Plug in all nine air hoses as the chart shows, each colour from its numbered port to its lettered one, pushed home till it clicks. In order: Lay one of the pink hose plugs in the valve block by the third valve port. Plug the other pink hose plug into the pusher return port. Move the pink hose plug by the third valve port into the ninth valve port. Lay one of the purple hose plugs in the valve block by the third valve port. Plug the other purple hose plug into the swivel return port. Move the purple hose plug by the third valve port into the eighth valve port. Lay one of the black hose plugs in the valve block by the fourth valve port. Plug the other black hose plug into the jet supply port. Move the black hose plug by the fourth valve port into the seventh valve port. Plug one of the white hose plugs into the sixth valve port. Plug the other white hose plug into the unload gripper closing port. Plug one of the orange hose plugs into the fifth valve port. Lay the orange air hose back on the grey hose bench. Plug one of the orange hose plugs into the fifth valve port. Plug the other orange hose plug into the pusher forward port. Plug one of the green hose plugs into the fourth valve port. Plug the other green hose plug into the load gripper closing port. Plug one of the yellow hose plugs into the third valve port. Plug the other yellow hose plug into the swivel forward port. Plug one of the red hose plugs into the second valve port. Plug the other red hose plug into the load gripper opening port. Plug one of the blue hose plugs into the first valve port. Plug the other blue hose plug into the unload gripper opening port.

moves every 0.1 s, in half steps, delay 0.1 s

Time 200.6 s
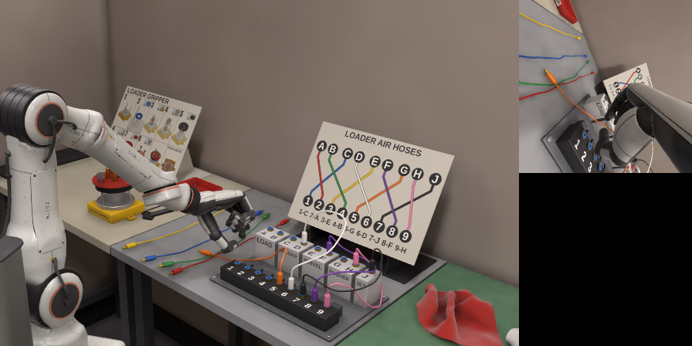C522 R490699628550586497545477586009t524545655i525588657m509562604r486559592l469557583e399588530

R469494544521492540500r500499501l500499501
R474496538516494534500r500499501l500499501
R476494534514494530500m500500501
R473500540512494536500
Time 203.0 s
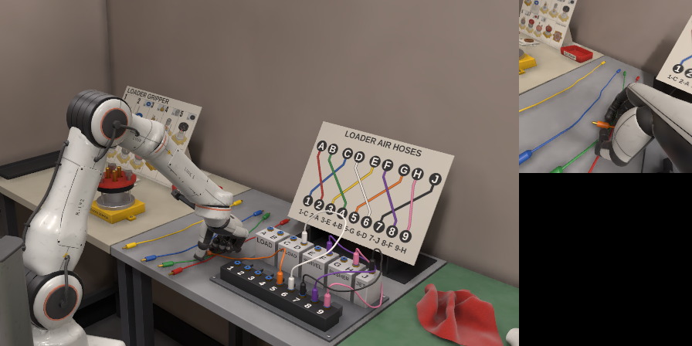C522 R469724654469593518551500586009t524545655i525588657m509562605r486557594l469555585e424597556

R500506500
R498498500
hold
hold
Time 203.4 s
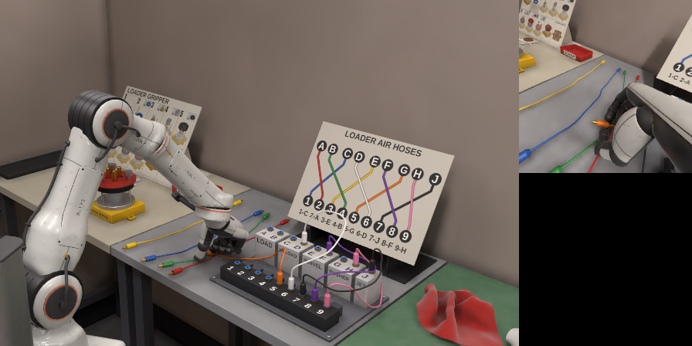C522 R468724654469593518551500586009t524545655i525588657m509562605r486557594l469555585e423597556

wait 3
R500498500
R500496502
R500498504t500501500
R500500502
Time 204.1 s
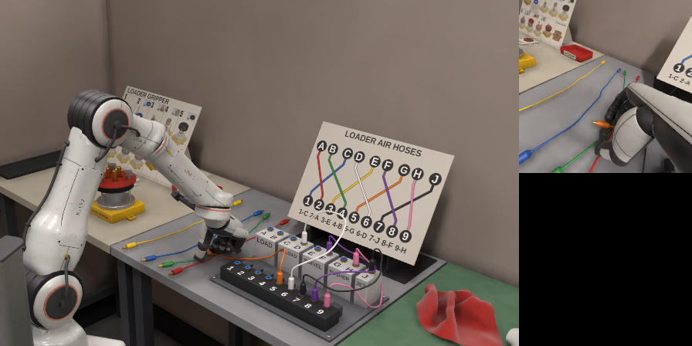C522 R468724655469593518551500586009t524545655i525588657m509562605r486557594l469555585e424597557

hold
hold
Rt500504500i501494500
R500498500
Rt500504500i501494499
